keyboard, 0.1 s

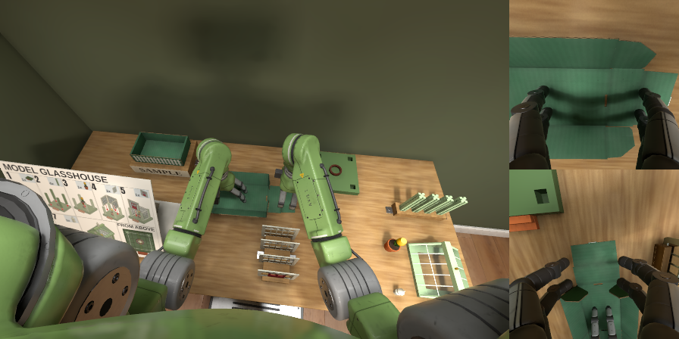R 111 718 326, -1 100 1, -18 1 -98, 70, tips 18 -43 145, 18 43 144, -18 43 144, -18 -42 144. L -109 768 344, 0 100 0, -100 0 9, 126, tips 18 74 147, 18 -74 147, -18 -74 147, -18 74 147. Base. Head 8 60. Camera 1562, 0 87 50, 100 0 0

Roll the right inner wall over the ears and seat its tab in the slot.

R> d3 r1 s1 k1 e6 j1 x21 thumb 0 4 -4 index 0 -3 -3 middle 0 -3 -3 ring 0 3 -2 L> x9
